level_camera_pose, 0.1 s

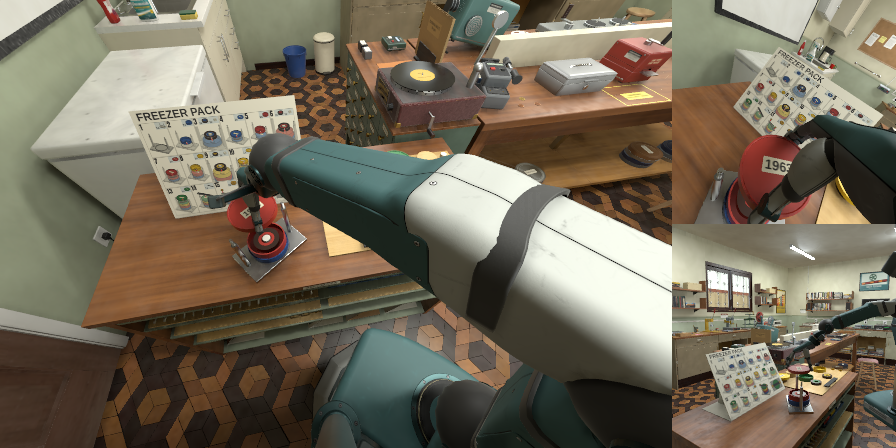R -186 413 321, -23 97 -10, -43 -1 90, 96, tips 15 -13 123, 22 107 124, 4 106 126. Base. Head 30 56. Camera 1421, 0 83 56, 100 0 0
R453603330477597490457499590096t500500500i500500500m500500500 B500500500 E500500

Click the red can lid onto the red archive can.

R453605330477597490457499590089t500521505i499487504m500493501
